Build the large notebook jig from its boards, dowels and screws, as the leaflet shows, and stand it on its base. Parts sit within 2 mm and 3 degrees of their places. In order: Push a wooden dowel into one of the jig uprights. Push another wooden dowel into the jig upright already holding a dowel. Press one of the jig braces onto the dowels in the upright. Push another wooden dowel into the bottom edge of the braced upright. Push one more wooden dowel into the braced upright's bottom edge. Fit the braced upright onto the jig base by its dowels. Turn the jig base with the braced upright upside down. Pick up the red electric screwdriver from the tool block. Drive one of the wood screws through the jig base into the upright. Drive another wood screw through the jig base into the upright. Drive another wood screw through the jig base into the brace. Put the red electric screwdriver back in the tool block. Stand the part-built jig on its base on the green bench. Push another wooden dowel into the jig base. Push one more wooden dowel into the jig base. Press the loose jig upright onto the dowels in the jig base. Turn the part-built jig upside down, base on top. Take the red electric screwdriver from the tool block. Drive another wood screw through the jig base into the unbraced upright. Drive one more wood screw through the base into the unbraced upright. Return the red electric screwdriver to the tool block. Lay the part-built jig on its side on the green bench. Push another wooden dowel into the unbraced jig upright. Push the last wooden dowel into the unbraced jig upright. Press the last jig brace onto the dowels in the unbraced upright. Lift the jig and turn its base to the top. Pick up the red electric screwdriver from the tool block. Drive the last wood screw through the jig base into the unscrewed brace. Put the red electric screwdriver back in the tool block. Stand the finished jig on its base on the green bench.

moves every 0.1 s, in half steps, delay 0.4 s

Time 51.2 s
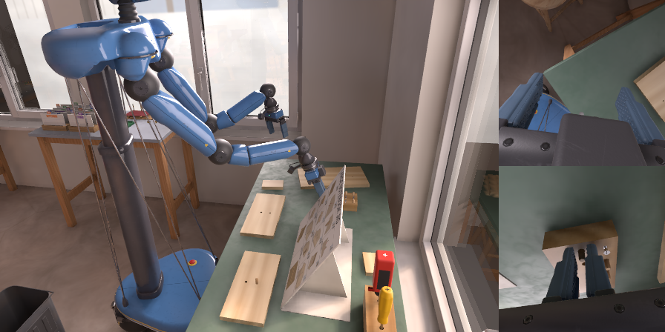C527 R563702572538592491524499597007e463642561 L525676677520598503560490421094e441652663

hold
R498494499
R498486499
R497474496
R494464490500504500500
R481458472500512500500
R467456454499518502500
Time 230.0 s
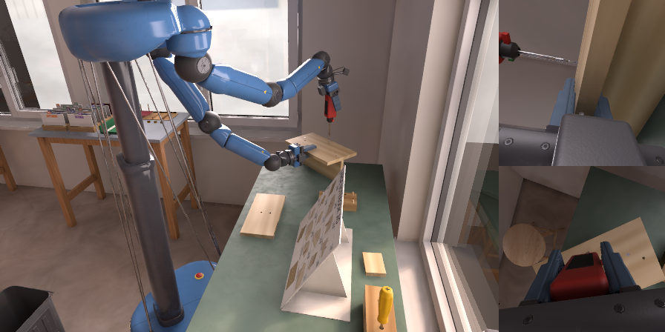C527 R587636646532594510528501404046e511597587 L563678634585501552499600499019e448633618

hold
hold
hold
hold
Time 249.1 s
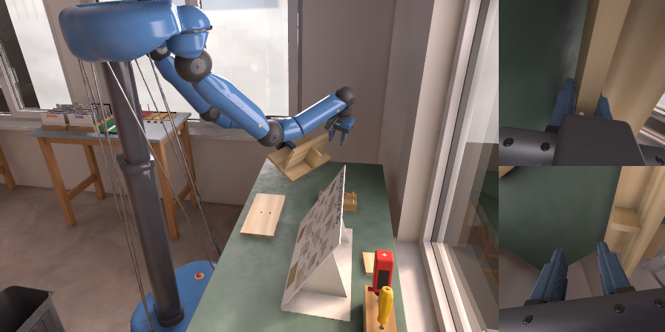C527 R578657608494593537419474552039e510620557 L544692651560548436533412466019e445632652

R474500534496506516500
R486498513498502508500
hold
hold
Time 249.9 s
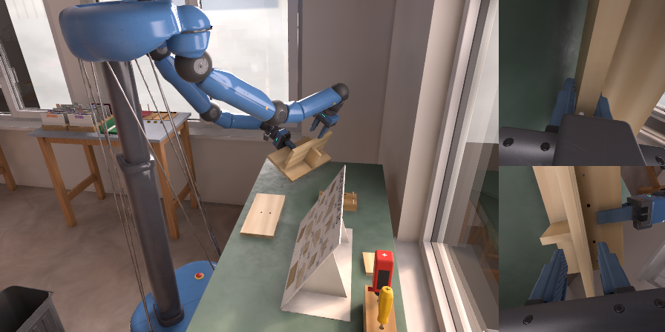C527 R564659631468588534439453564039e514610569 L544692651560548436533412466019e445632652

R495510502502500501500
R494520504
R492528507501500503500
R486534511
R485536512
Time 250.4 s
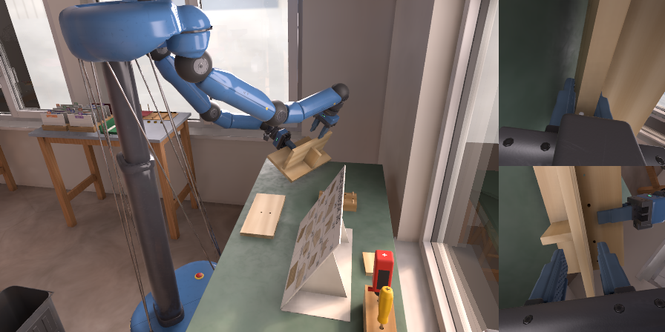C527 R564660631467588534439453564039e514610569 L544692651560548436533412466019e445632652

R485534512
R486528511
R490518506
R494510504
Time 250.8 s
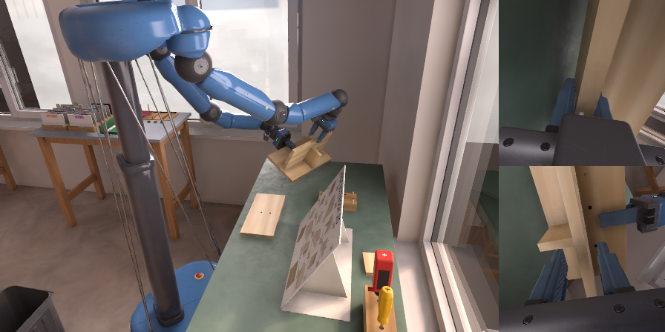C527 R562666633466587535440451563039e514610570 L544692651560548436533412466019e445632652

hold
R498500499
R498498499500500500461
hold
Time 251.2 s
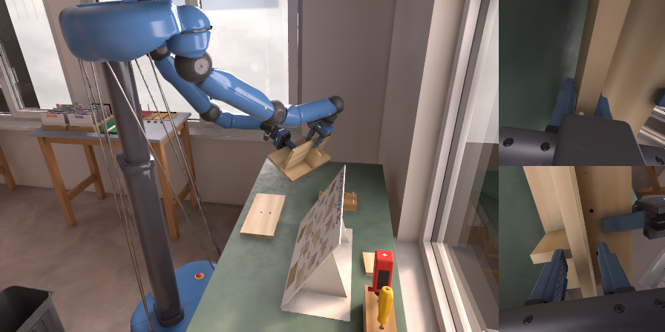C527 R559672635466587535440452563039e513610571 L544692651560548436533412466019e445632652

hold
R498498499
hold
hold
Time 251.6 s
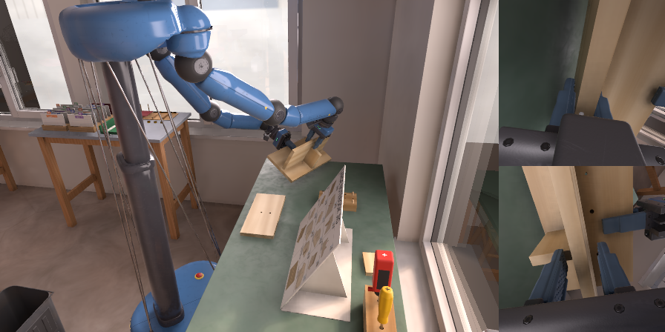C527 R559673635466587535440451563039e513610571 L544692651560548436533412466019e445632652

hold
hold
hold
hold
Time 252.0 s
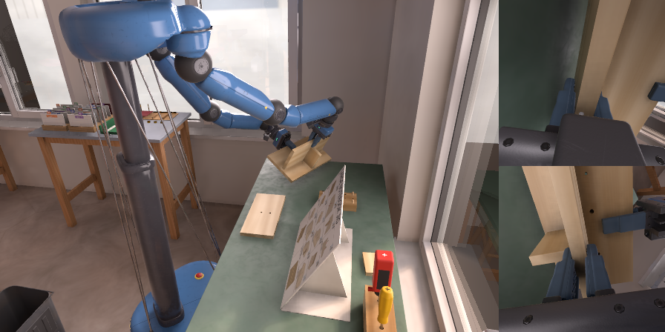C527 R559673635466587534440452563015e513610572 L544692651560548436533412466019e445632652

R496498498
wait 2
L498496499501500498520
hold
R496496498500500500500
R498496499
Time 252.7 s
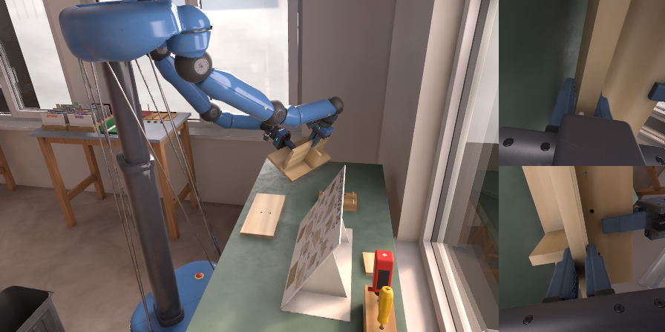C527 R559673635466587535440452563015e513610571 L544692651560548436533412466019e445632652

hold
hold
hold
hold
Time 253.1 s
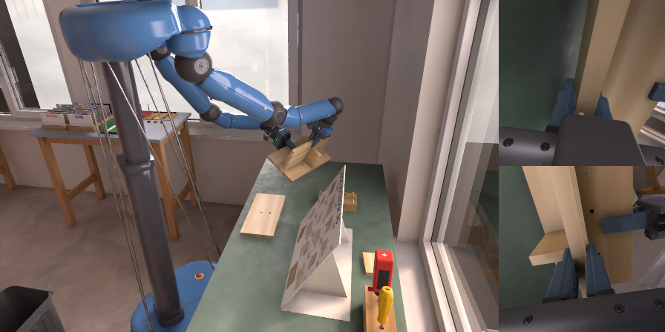C527 R559674635466588534440452564015e512611571 L545691651560548436533412465033e445632652

hold
L491494504
L485488512
L474478525
L466470536
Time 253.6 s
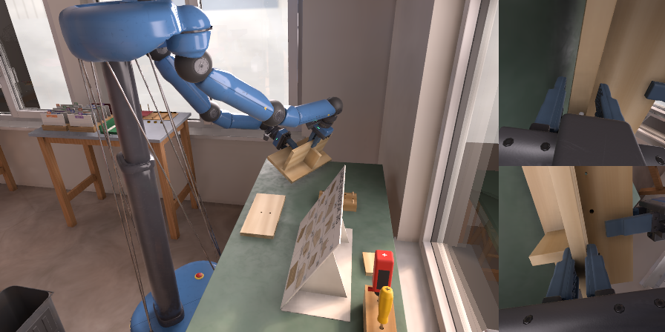C527 R559673635467588534439453564015e512610571 L544691651560548436533412465039e445632652

L458468543505500503500
L455464549512502506500
R496488498504494500500 L457462554527504514500
R495482497505484498500 L457462561542506519500
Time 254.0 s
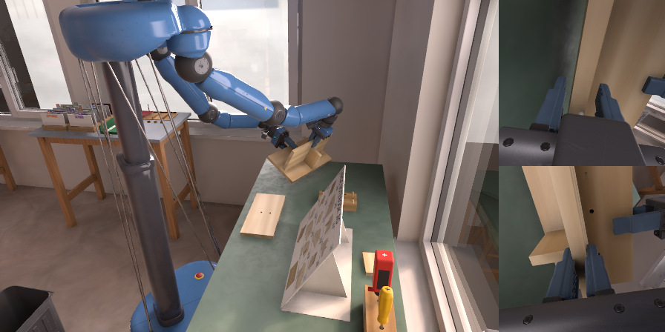C527 R559673635467588534439452564015e512610571 L540688655560548436533412465039e440634652

R490474497506472496500 L457462568553508525500
R488468496507462495500 L456460572560508528500
R487468498509454491500 L458458573563508530500
R488468496510448489500 L458456573563508530500
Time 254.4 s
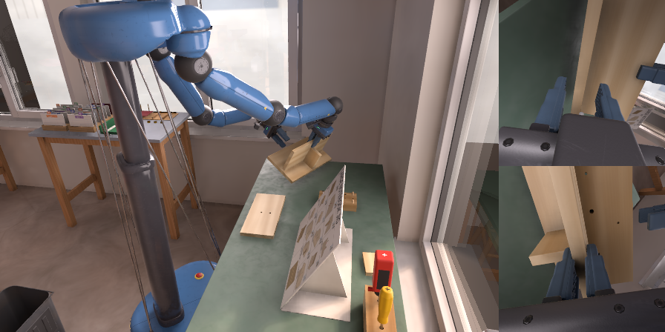C527 R559673635467588534437453561015e512610572 L531680667555561443538421452039e435637652

R488474496507448490500 L459456571559506530500
R488484496507448490500 L463458564553506527500
R487492495509448491500 L474468547539506520500
R488494496509448491500 L483478529525504513500
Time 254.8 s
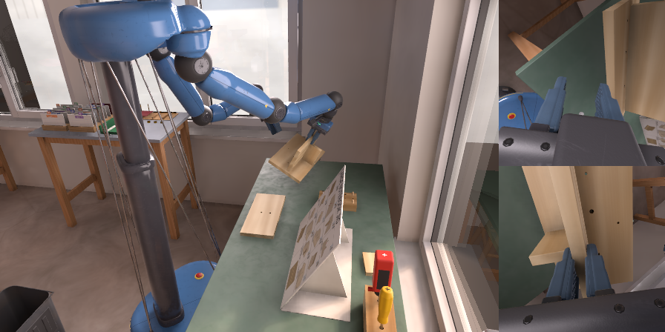C527 R557668635463589525417456535015e513608574 L521672683536590476548460422039e437636651

R488494496509448491500 L491488513514502507500
R487494498509448491500
R488494496507448490500
R490494497507448490500
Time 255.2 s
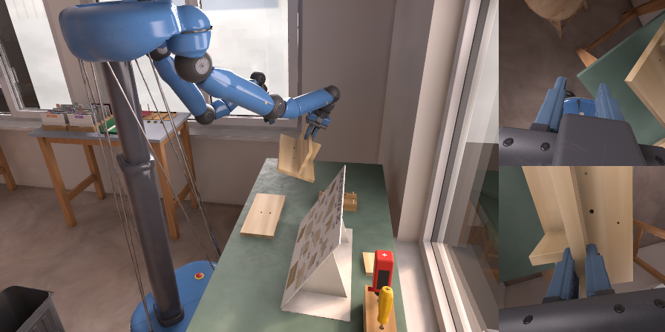C527 R554666634463592514407463495015e512606578 L514664695519598507549497413039e440635651

R490494497509448491500
R488494496507446490500
R488494496507446490500
R489494499506448492500
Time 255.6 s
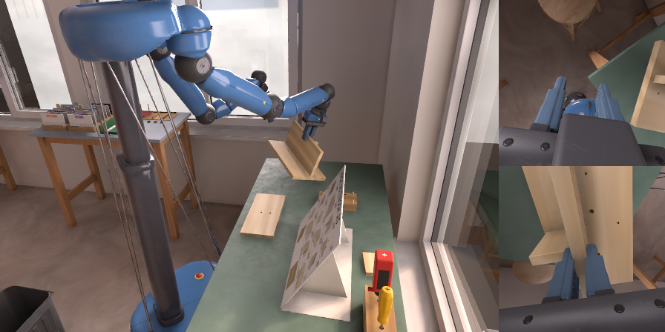C527 R552666633468595504415473455015e509607580 L514664696517598511548501412039e440635650

R489494499506450492500
R491492500507448490500
R491494500507448490500
R491496500507448490500
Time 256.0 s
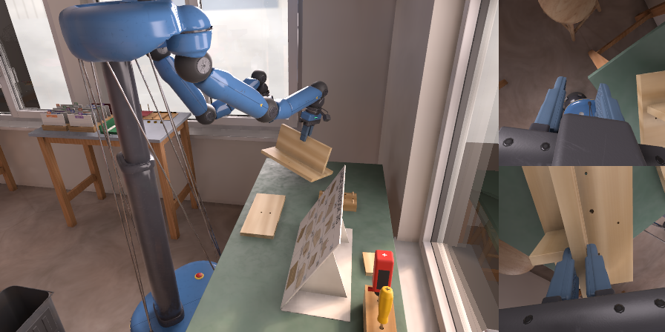C527 R551666633477597498439484422015e505611580 L514664696517598511548501412039e440635650

R489504499505448489500
R489510499505448489500
R491516500507450490500
R493522501506456492500
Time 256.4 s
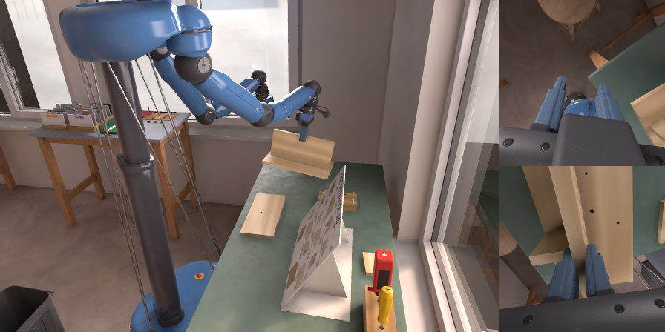C527 R549666633487599495475492403015e499616579 L514664696517598511548501412039e440635650

R493526501503468495500
R496526500502480496500
R498526499501490498500
R498524499
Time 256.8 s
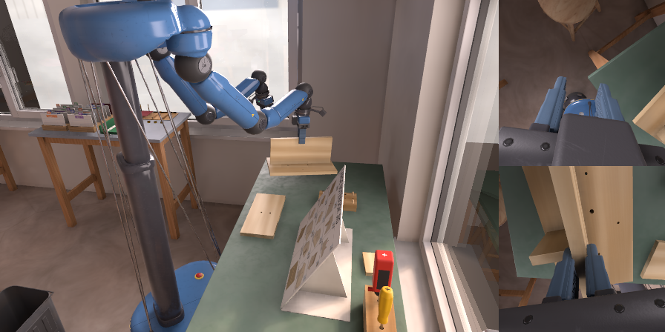C527 R547671633498600497515498401015e494622576 L514664696517598511548501412039e440635650

R498518499
R498512499
R498506499
R498500499
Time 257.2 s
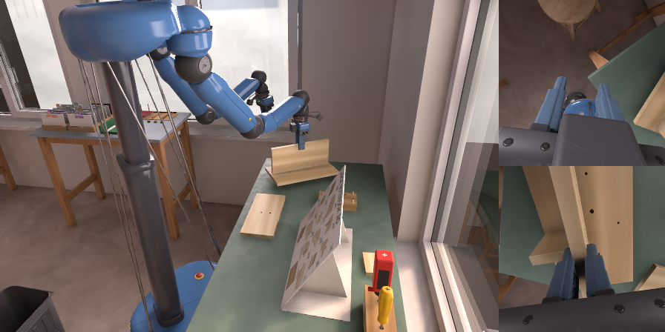C527 R547678633500600499528499404015e492624575 L514664696517598511548501412039e440635650

R498496499
hold
hold
hold
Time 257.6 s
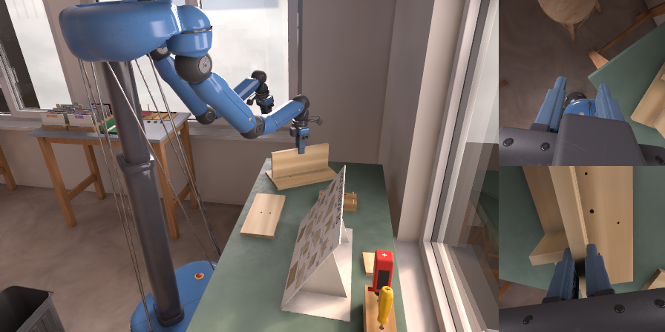C527 R547682633501600499528499404015e492624575 L514664696517598511548501412039e440635650

hold
L498500499
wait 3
R498498499
R498500499
hold
hold
L499500502
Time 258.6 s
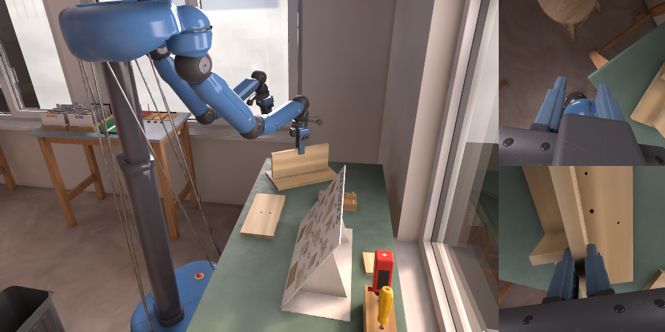C527 R547682633501600499528499404015e492624575 L513664696517598511548501412039e440635650

hold
R500494500500500500500
hold
hold
hold
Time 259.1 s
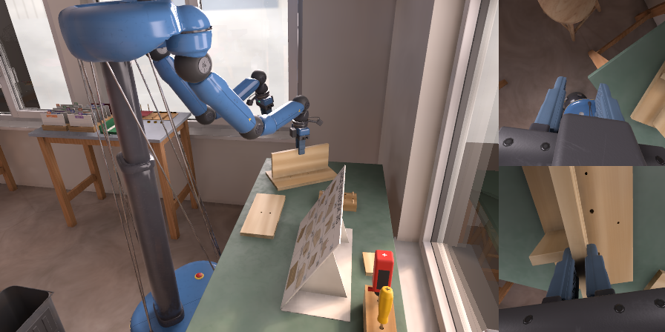C527 R547682633500600500528500404015e492624575 L513664696517598511548501412039e440635650

R498494499
hold
hold
hold
R498492499500500500518
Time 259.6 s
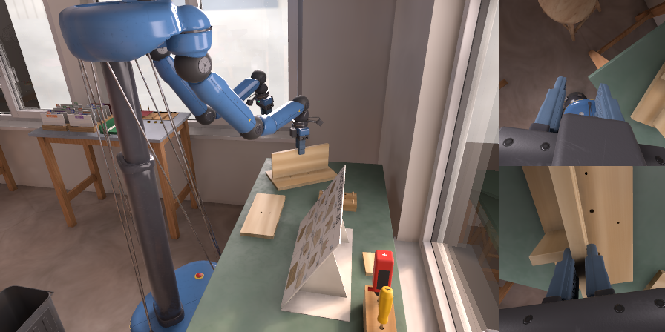C527 R547682633500600500528500404015e492624575 L513664697517598511548501412039e440635650

R498498499
hold
hold
hold
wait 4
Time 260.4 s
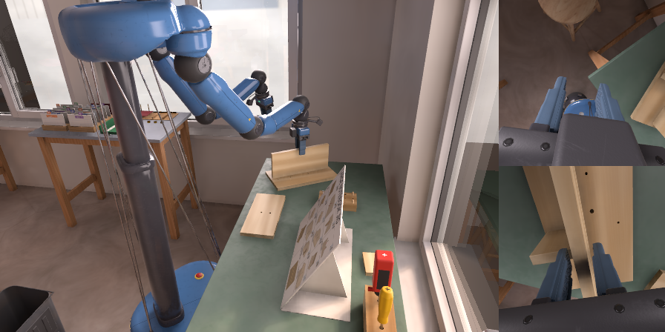C527 R547682633500600500528500404033e492624574 L513664696517598511548501412039e440635650

hold
R500500500
R502500501498500499500
R502500501
hold
R499500497
hold
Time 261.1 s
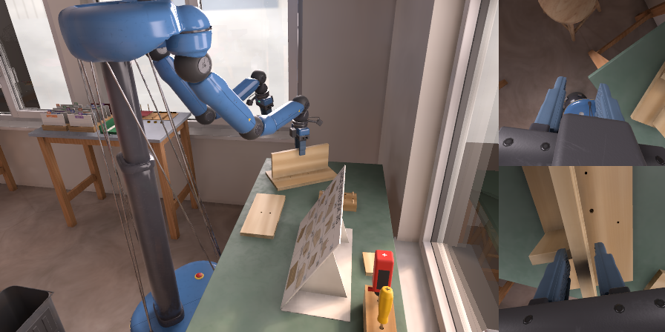C527 R547682633500600500528500404033e492624575 L513664696517598511548501412039e440635650

R498498499
R499492502
R499484502
R500468500
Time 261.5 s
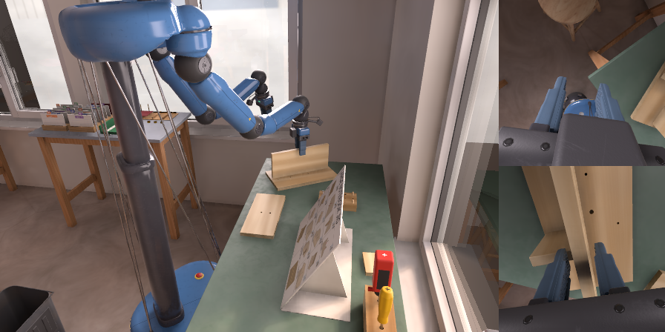C527 R547682633501600499528499404033e492624575 L513664696517598511548501412039e440635650

R500456496499504502484
R505456487501512503500
R510468476504524505500
R518492460505540507500
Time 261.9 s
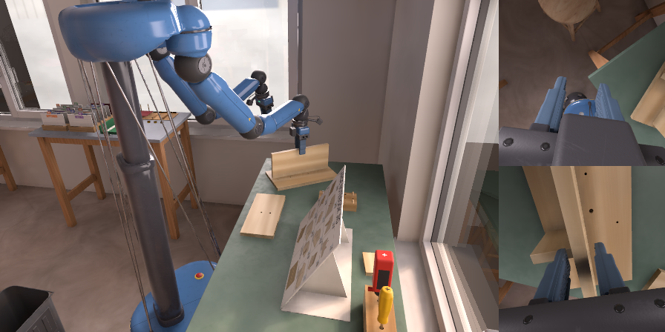C527 R547680633501600499528499404033e492624575 L513664696517598511548501412039e440635650

R526510448509552509500
R529520443511558510500
R531524439511562510500
R531526439511564510500
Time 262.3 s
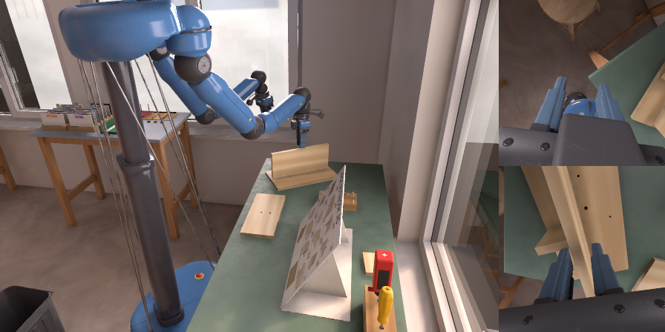C527 R548672630498600501514502401017e494625572 L513664697517598511548501412039e440635650

R530526437510564512500
R532524438511562510500
R532526438511562510500
R534526439511562510500
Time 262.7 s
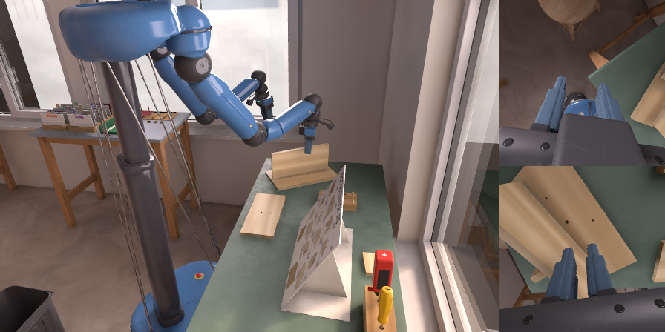C527 R555677616493599511468509405017e495629562 L513664696517598511548501412039e440635650

R533526440511562510500
R533524440510564512500
R534524439510564512500
R535524437509562509500
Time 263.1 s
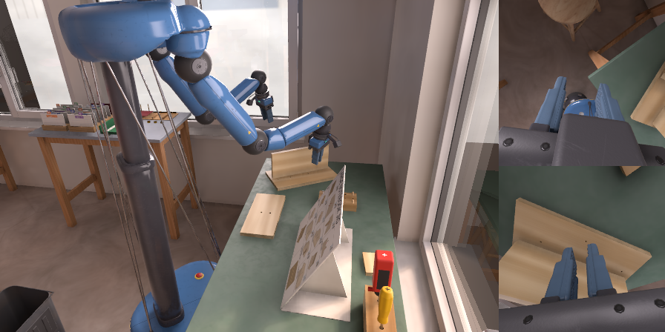C527 R562683603493597523427511432017e495632552 L513664696517598511548501412039e440635650

R534526439509560509500
R532524442509556509500
R527518451509550509500
R520512465506536505500
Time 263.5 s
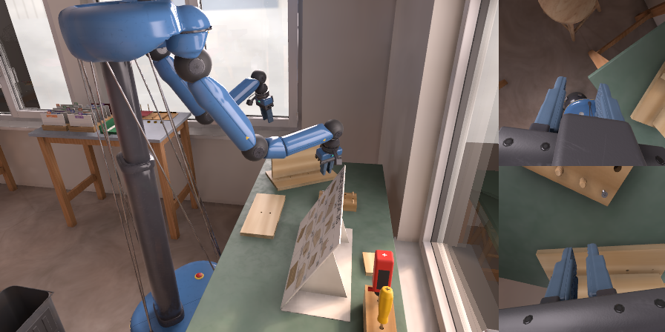C527 R570688589499594533403507476017e495634544 L513664696517598511548501412039e440635650

R512508477504522502500
hold
R501500498
hold
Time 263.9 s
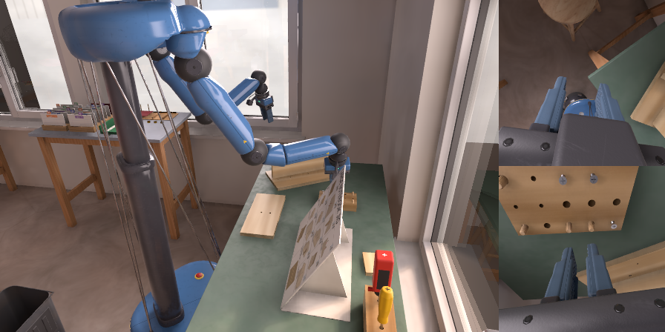C527 R577693577507592538401500517017e495635540 L513664696517598511548501412039e440635650

hold
R500506500
R502512501498502499500
R501518503
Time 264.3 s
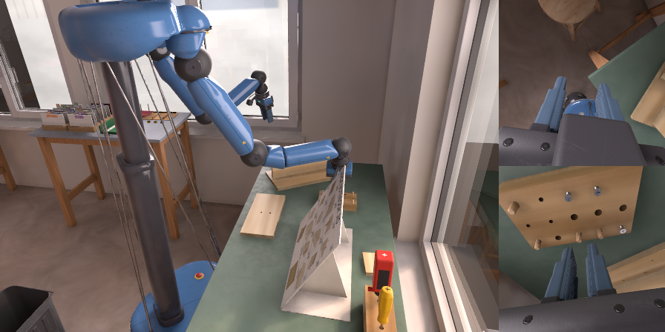C527 R578694575509592539403500523017e494635539 L513664696517598511548501412039e440635650

R501522503
R500524500
R500522500
R500518500
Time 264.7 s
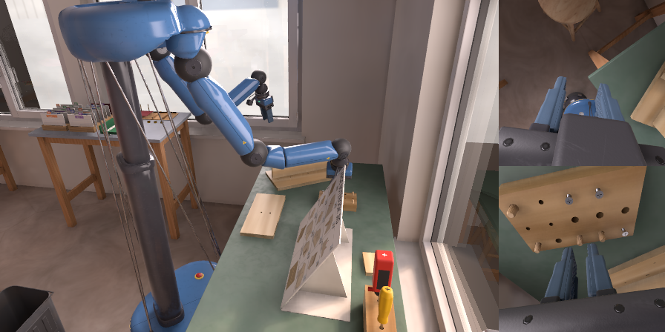C527 R578697576509592538403500524017e495635539 L513664696517598511548501412039e440635650

R500510500
R500504500
hold
hold
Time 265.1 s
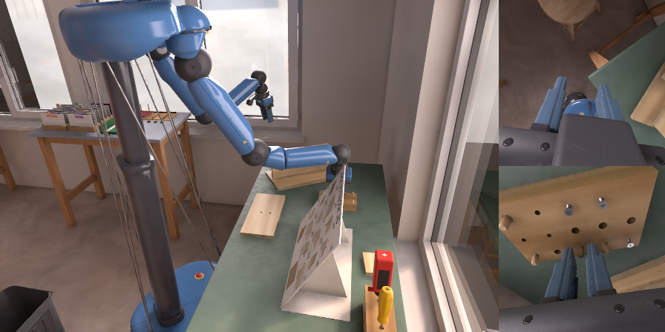C527 R578702576509592538403500524017e495634539 L513664696517598511548501412039e440635650

R500498500500500500483
hold
hold
hold
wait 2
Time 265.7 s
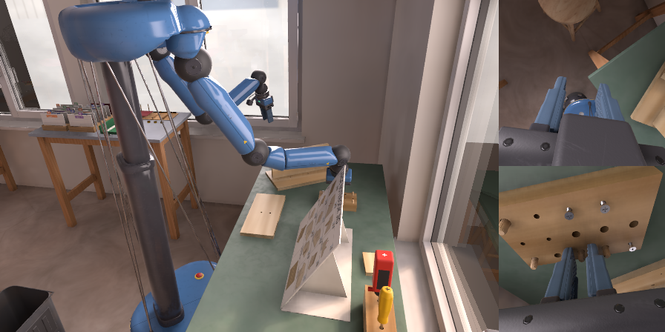C527 R578702576509592538403500524017e495634539 L513664696517598511548501412039e440635650

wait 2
R498494499
R498486499
R498476504
R495468511500496500500
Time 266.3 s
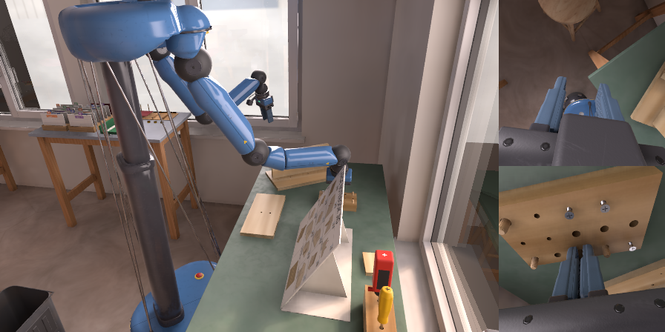C527 R579702576509592538403500524006e495634539 L513664696517598511548501412039e440635650

R487470529500490500500
R479474550499484502500
R467480573499476502500
R459486594500470500500
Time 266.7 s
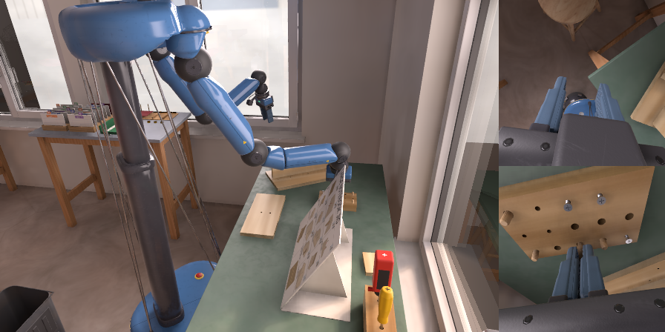C527 R578697577509592538403500523006e494635540 L513664696517598511548501412039e440635650

R457492602501468498500
R454492602500466500500
R455492601502468501500
R457496597502470501500
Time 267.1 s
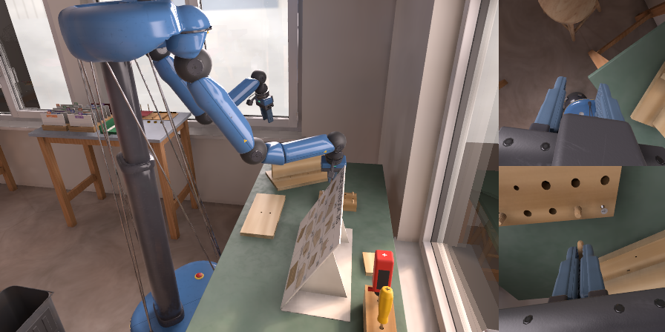C527 R571693592502592538400500505006e494634545 L513664696517598511548501412039e440635650

R464504585500476500500
R472512569500482500500
R480520548
R488524532502496501500
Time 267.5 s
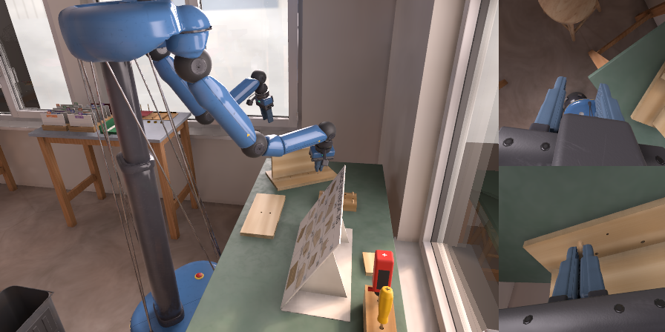C527 R561692615493592538402500481006e495631555 L513664696517598511548501412039e440635650

R494520520
R498510513
R497506505
hold
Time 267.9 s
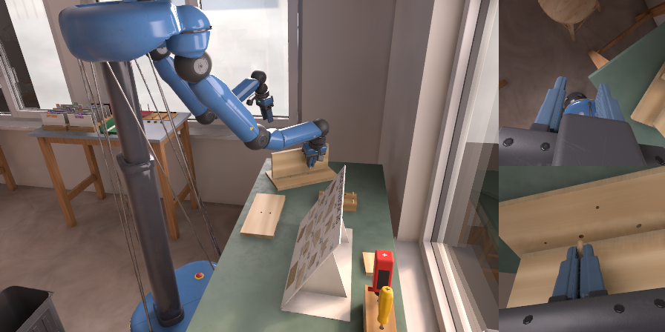C527 R556696627489592537404500472006e497628561 L513664697517598511548501412039e440635650

hold
hold
R500500500
R499504502
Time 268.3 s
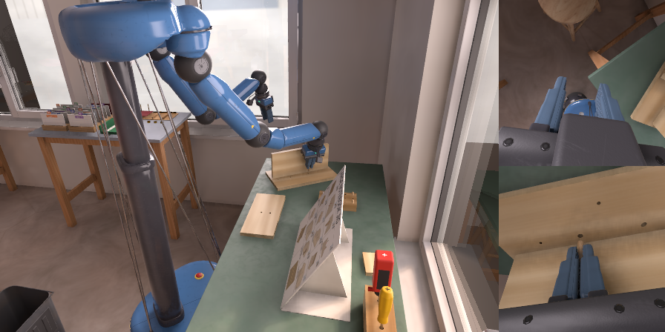C527 R556698628489592537404500472006e498627562 L513664696517598511548501412039e440635650

R498506504
R497508505
R499508506499500497500
R501510503
R500510500
R500510500
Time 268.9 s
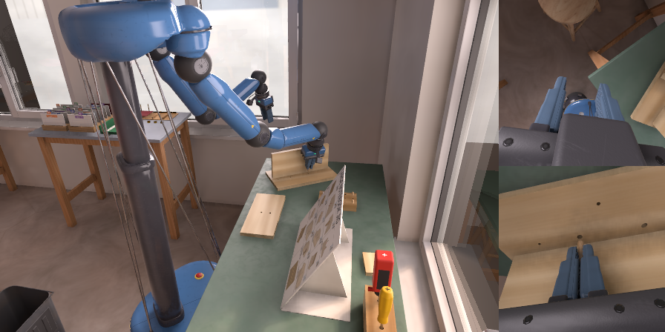C527 R556699629489592537404500472006e498627563 L513664696517598511548501412039e440635650

R500510500
R498510499
R500510500
R500512500
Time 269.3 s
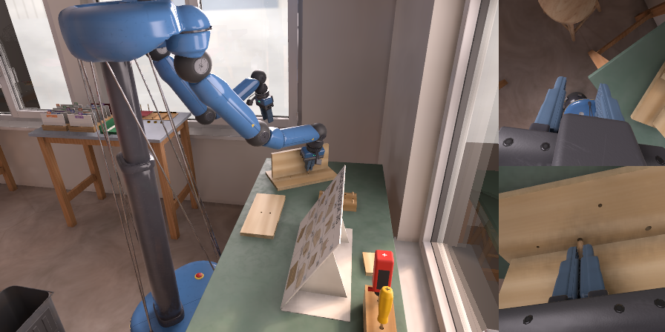C527 R556701630490592537404501472006e498626564 L513664696517598511548501412039e440635650

R499514497
R499518497
R499520497
R499520497
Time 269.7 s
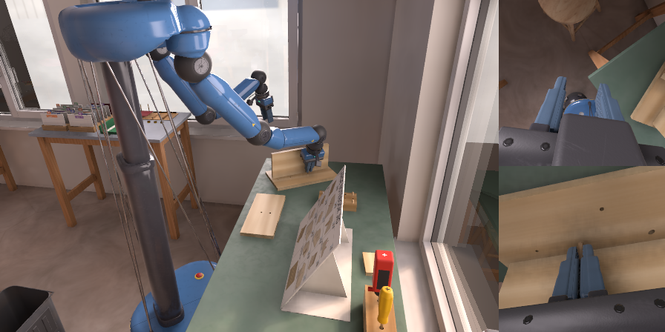C527 R556703630490592537404500472006e499625564 L513664696517598511548501412039e440635650

R499520497
hold
hold
R499514497
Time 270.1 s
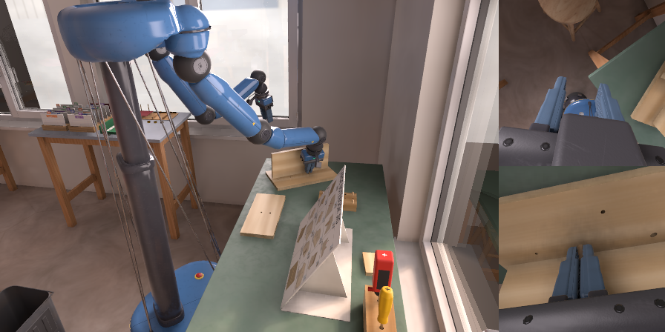C527 R556704630490592538404501472006e500625565 L513663696517598511548501412039e440635650

R497512496497502501511
R497510496
hold
hold
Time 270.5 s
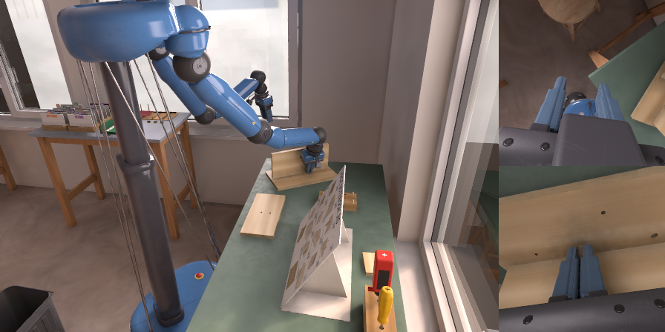C527 R556705630490592538404501472006e500625565 L513663696517598511548501412039e440635650

hold
hold
hold
R501492494
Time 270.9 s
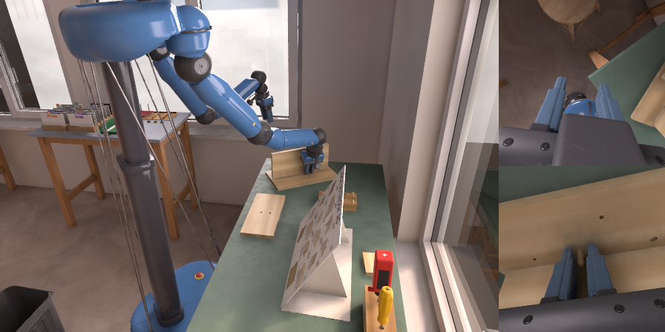C527 R555706629490592537404500473017e499625564 L513664696517598511548501412039e440635650

R505486487
R508478475500502500500
R511470461500504500500
R516468443502512501500
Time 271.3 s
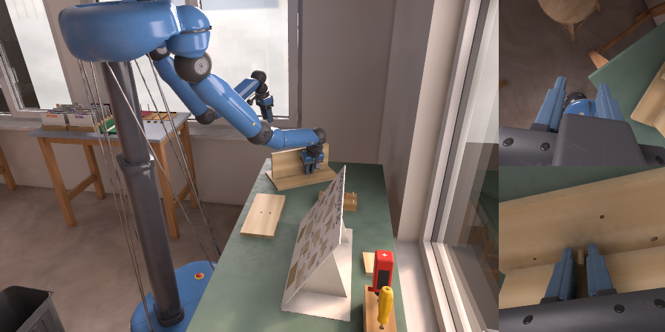C527 R555705629490592537404500473017e499626564 L513664696517598511548501412039e440635650

R521472423502520501500
R525480407500526500500
R529486398500532500500
R532488393500534500500
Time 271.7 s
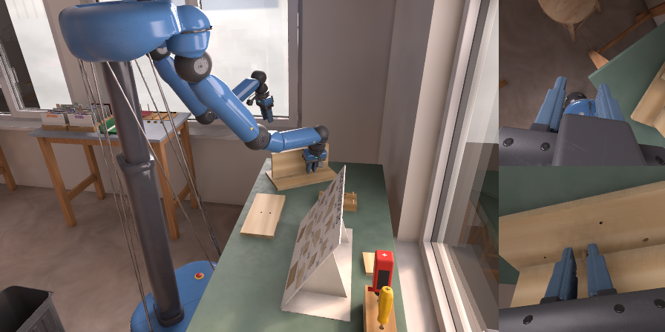C527 R558699620492592538403500477017e496630558 L513664697517598511548501412039e440635650

R531488395500534500500
R528488402500530500500
R526490414500526500500
R518494438500520500500
